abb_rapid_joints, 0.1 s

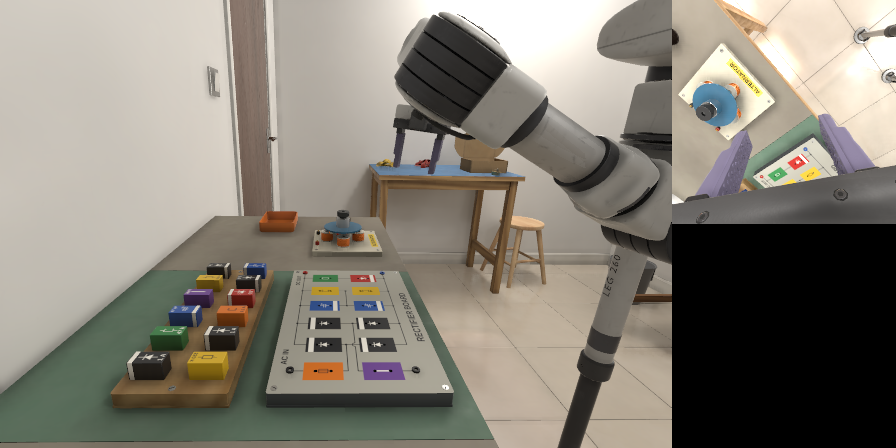R joints -11 116 66 112 64 98 11, 492 -325 218, 10 -6 -99, -87 48 -12, 67. Torso joints 531. Base. Camera 690 415 307, -4 -96 -29, -100 3 1
MoveAbsJ [-11.2,115.6,66.5,112.2,63.6,98.2,10.9], vmax, fine, tool0;
g_MoveTo 67.5;
Set_torso [531.3];
Set_base [0.0,0.0,0.0];

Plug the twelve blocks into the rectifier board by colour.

MoveAbsJ [-16.7,114.1,66.7,112.2,68.2,99.4,2.4], vmax, fine, tool0;
g_MoveTo 37.2;
Set_torso [530.1];
Set_base [-0.2,0.2,0.0];
